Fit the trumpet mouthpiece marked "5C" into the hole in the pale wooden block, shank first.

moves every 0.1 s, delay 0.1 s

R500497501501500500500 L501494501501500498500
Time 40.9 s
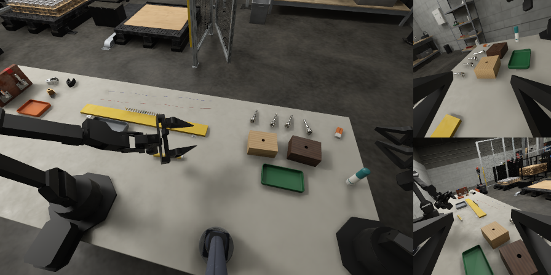C553 R613598323415508552553515584066 L492618346592520532524535410066

R497499507505499496500
R491503518511496489500
R486507528522491479500
R483509534534486468500 L501494501
R483510536542481462500
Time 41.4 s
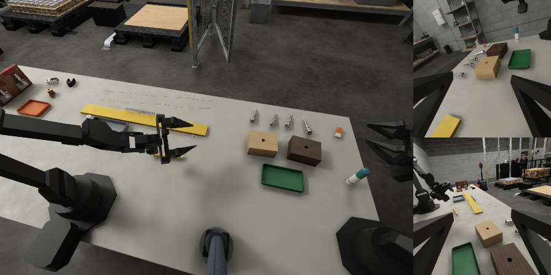C553 R609601330413515547546487588066 L492618346593520532524535410066

R483511536546478458500
R483512536547475459500
R484513536547473459500
R484513536547470461500
R484513536546468462500
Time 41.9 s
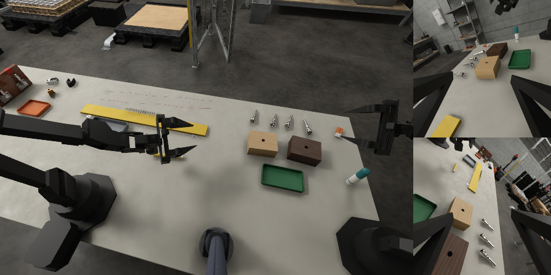C553 R602608343414539533488422562066 L492618346593520532524535410066

R484514536546465463500
R483515537545463464500
R483515537544461465500
R483516537543459467472
R483516537542457468500
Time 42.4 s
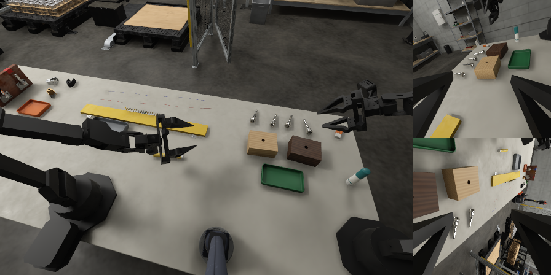C553 R595616356426564521433427486060 L492618346593520532524535410066

R484516537541455469500
R485516537539453469500
R485516537537451470500
R485515536535449471500
R486515536532448471500
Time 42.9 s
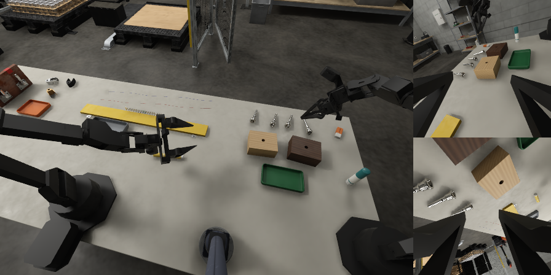C553 R589626369445582515450482415038 L492618346593520532524535410066

R486514534530446471500
R487514533528445471500
R487514530525443472500
R488514529522443472500
R489515527519442472500
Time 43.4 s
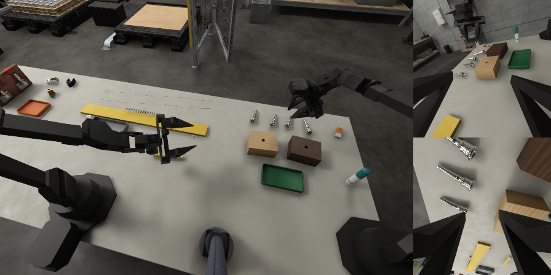C553 R584635381470594514530523407038 L492618346593520532524535410066

R489514527517442471500
R489517527513448474500
R488521527510458479500
R490522525506472486500
R493520520
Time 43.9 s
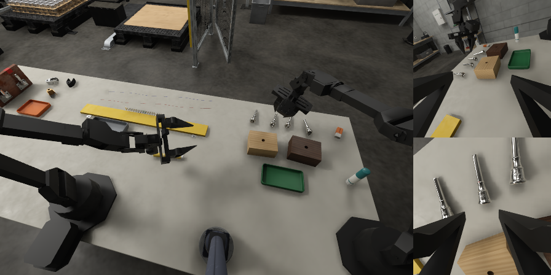C553 R580646390493599516588514454038 L492618346593520532524535410066

R496512515
R497503510503498500500
hold
hold
R498492505
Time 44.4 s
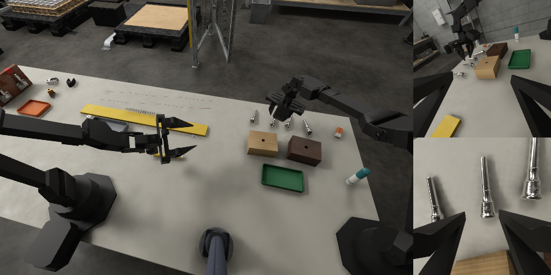C553 R579651392495599515590511458038 L492618346593520532524535410066

R500497504505498500500
R502504502507497498500
R503512500507497498500
R501514500507497498500
R499511502
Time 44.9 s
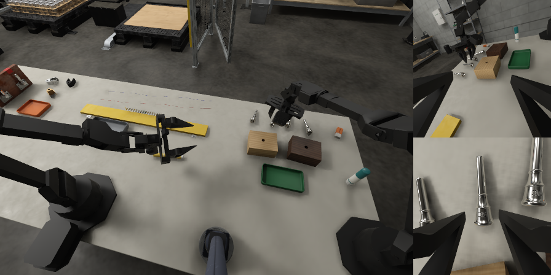C553 R581658392497598519592510461038 L492618346593520532524535410066

R499509504
R499507504503500501500
R500507503
R500504502
hold
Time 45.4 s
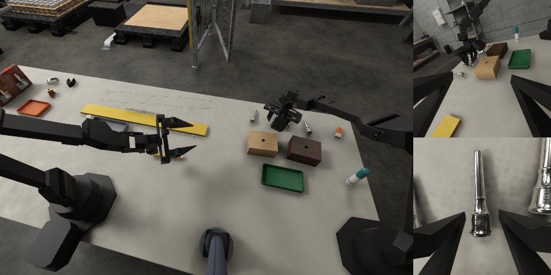C553 R580662393497597522592511463038 L492618346593520532524535410066

hold
R501497502501500500462
hold
hold
hold
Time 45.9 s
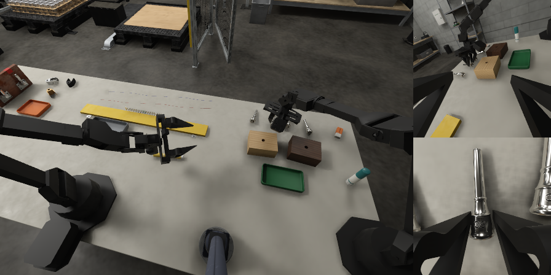C553 R580663393497597522592511463022 L492618346593520532524535410066

hold
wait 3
R500480502500501501500
R500464502499501503500
R499447501494503507500
R496434502491504512500
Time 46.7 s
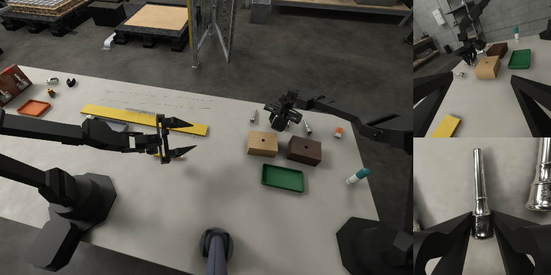C553 R580660391496599516592510461021 L492618346593520532524535410066

R494428499488506515500
R491430495486506517500
R488438490484506517500
R485447486483506517500
R483458481482506517500
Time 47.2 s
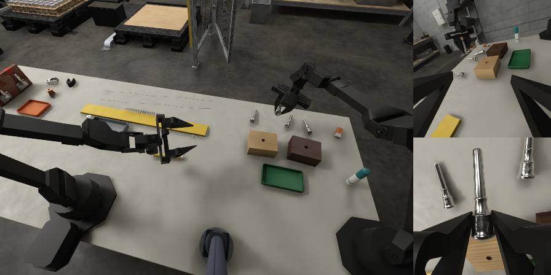C553 R578639388477597494585517450021 L492618346593520532524535410066

R482462479482505517500
R481465478482505517500
R481468478482505517500
R481471478482506517500
R481473477483506517500
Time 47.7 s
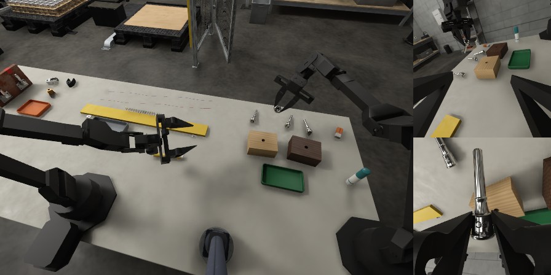C553 R571629378456585471576518438021 L492618346593520532524535410066

R481476476482505517500
R481478475482505517500
R481477476482505518500
R482477477482506518500
R484476478483506518500
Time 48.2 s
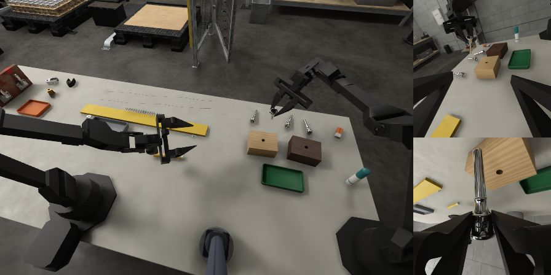C553 R563626369437563454567514427021 L492618346593520532524535410066

R486475479483506517500
R488474482484506518500
R490476485484506517500
R494482489487505515500
R497489492490504513500
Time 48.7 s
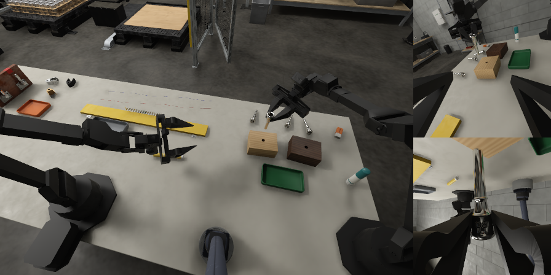C553 R558624362423535447558507419021 L492618346593520532524535410066

R498498496494503509500
R499505498
R499506500
hold
hold
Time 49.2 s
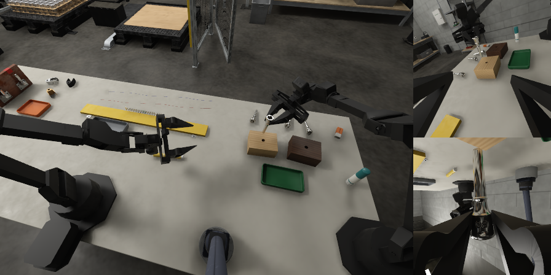C553 R558627361420527447556506418021 L492618346593520532524535410066

hold
R500501499501501501500
R501507496500501500500
R502511495500501498500
R502512495
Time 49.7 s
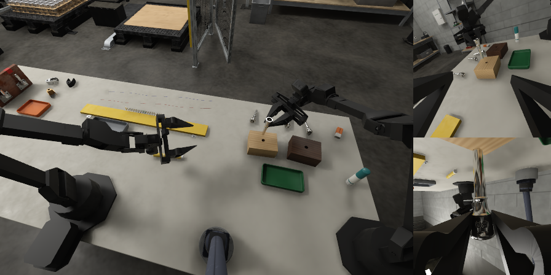C553 R558630360420527447556504417021 L492618346593520532524535410066

R502509496500501498500
R501505497
R501501498
R500498499501500500500
hold
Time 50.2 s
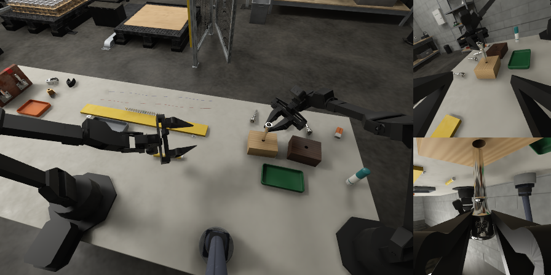C553 R559634359420529447556502417021 L492618346593520532524535410066

hold
R500498500
R501500500502499500500
R501502500
R501502500
R500502501
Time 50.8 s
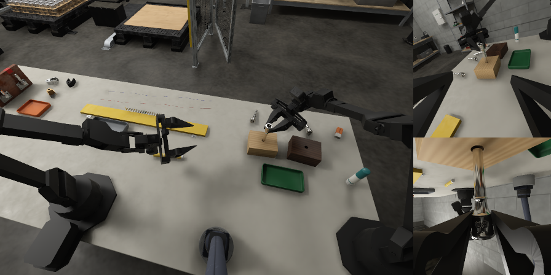C553 R559635358421530446557502418021 L492618346593520532524535410066

R500503501501501501500
hold
hold
hold
hold
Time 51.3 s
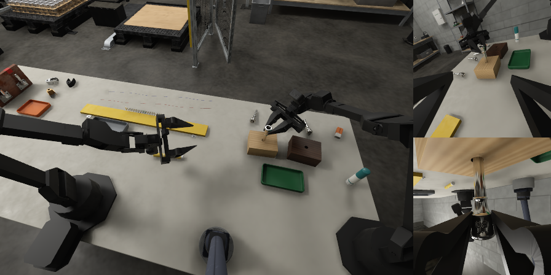C553 R559637358421530446557502418021 L492618346593520532524535410066

R500501501
R500506501
R499511501
R499514502
R499515502
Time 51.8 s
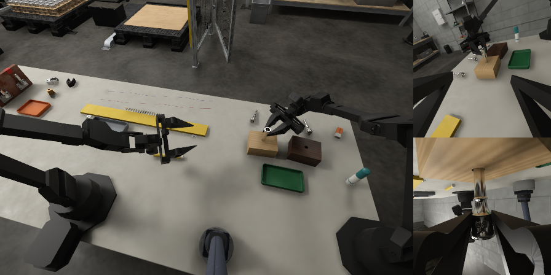C553 R559641358421530447556503417021 L492618346593520532524535410066

R500514502
R500510501
R500507501
hold
hold
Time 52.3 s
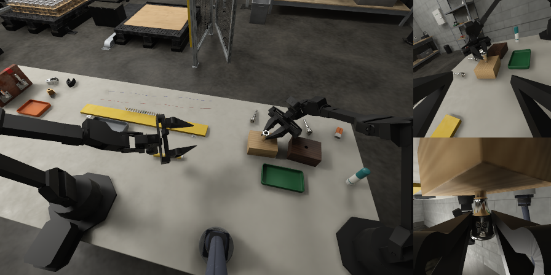C553 R559645358421529447557503418021 L492618346593520532524535410066

R500497501501501500529
R500491501
R500488501
R501484502501500500500
R505479504
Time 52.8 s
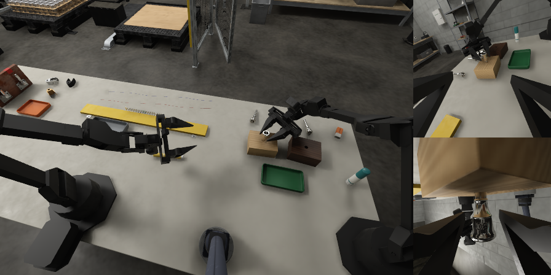C553 R559645358421529447556501417048 L492618346593520532524535410066

R511472508
R518460515
R523449520
R527441522
R528441521
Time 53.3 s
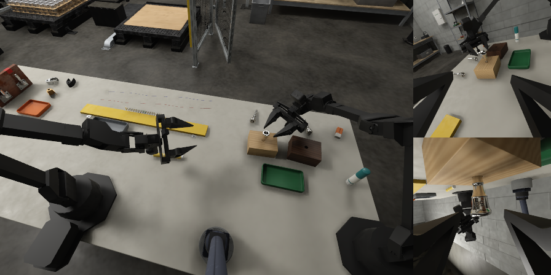C553 R565637362421528446556499417050 L492618346593520532524535410066

R526447518
R523456515
R515465510
hold
hold
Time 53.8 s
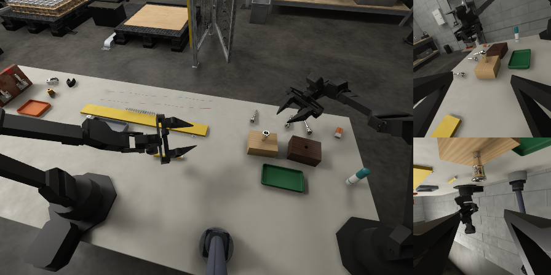C553 R573627368421529446556499417050 L492618346593520532524535410066

R500482501
hold
hold
hold
hold
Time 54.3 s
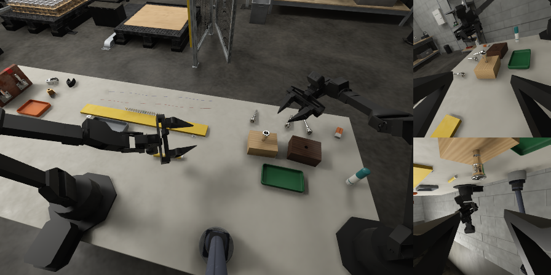C553 R574626368421529446556500417050 L492618346593520532524535410066

hold
hold
hold
hold
hold
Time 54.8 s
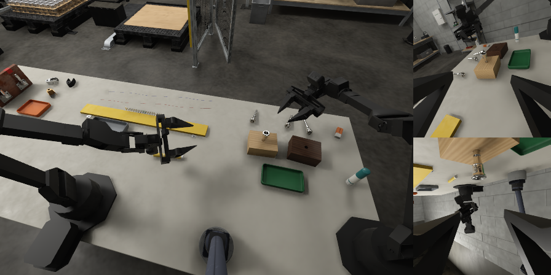C553 R574626368421529446556500417050 L492618346593520532524535410066

done
